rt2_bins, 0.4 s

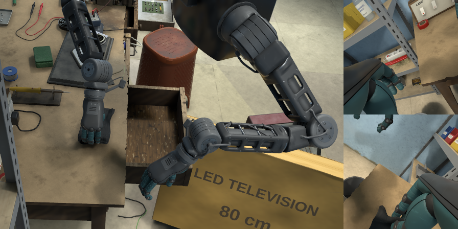R 432 99 782, 4 6 -100, 50 87 7, 2, tips 15 30 124, 22 46 124, 4 47 125, -13 47 121. L 349 361 827, 0 1 -100, -100 7 0, 55, tips 15 -12 124, 21 -82 126, 4 -82 125, -13 -82 121. Base. Camera 797 975 1870, -42 -57 -70, -87 48 13

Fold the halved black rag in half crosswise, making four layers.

0 109 97 153 155 112 122 255 128 129 128 128 128 128 128 128 128 128 128 128 128 128 128 128 128 128 109 128 128 128 128 128 128 128 128 128 128 128 128 128 128 128
